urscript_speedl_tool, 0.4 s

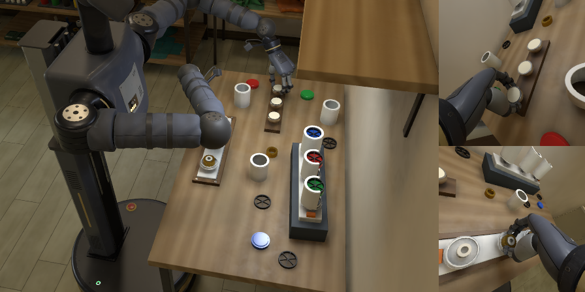R -11 1015 1045, 0 100 0, 67 0 -74, 27, tips 17 25 124, 24 67 125, 6 69 125, -11 43 56, -22 42 51. L 224 1027 1320, 1 100 -1, -62 2 79, 39, tips 15 -19 125, 24 -73 125, 7 -73 125, -10 -43 56, -22 -42 51. Base. Camera 1075, 0 71 70, 100 0 0

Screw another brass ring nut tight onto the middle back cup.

speedl(in_tool([0.001, -0.002, 0.001, 0.00, 0.01, 0.55]), a=5) # right
rq_move(222) # right
set_thumb([0.004, -0.001, 0.002]) # right
set_index([0.000, 0.000, 0.000]) # right
set_middle([0.000, -0.003, -0.001]) # right
set_ring([0.000, 0.000, 0.000]) # right
set_little([0.000, 0.000, 0.000]) # right
speedl(in_tool([0.000, 0.000, 0.000, 0.00, 0.00, 0.00]), a=5) # left
rq_move(192) # left
set_thumb([0.000, 0.000, 0.000]) # left
set_index([0.000, 0.000, 0.000]) # left
set_middle([0.000, 0.000, 0.000]) # left
set_ring([0.000, 0.000, 0.000]) # left
set_little([0.000, 0.000, 0.000]) # left
set_base([0.000, 0.000, 0.000])
